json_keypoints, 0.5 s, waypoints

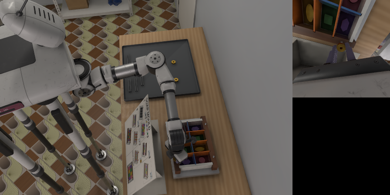R 533 -419 106, 0 -1 -100, 22 -97 1, 26. Base. Camera 297 -845 1336, 16 55 -82, 93 -37 -7
{"arm": {"points": [532.1, -418.1, 226.2, 527.5, -396.4, 106.1, 537.8, -441.2, 106.4]}, "base": [0.0, 0.0, 0.000]}

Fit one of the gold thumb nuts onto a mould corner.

{"arm": {"points": [531.3, -419.7, 220.2, 527.5, -401.3, 100.1, 536.3, -440.0, 100.4]}, "base": [-0.1, -0.5, 0.000]}
